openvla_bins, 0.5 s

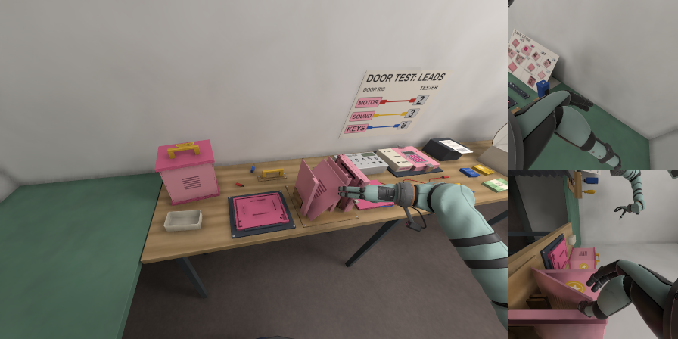R 280 70 515, -41 4 91, -90 -19 -39, 26, tips 13 20 104, 20 59 105, 5 58 105. L -485 3 153, -60 -6 80, 56 -75 36, 81, tips 13 10 103, 18 -89 104, 3 -89 105. Base. Head -10 32. Camera 529, 3 -75 -66

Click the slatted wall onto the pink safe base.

124 128 138 128 128 128 83 128 128 128 128 128 128 128 128 128 128 128 128 128 128 128 255 128 128 128 128 128 128 128 128 128 128 128 128 128 128
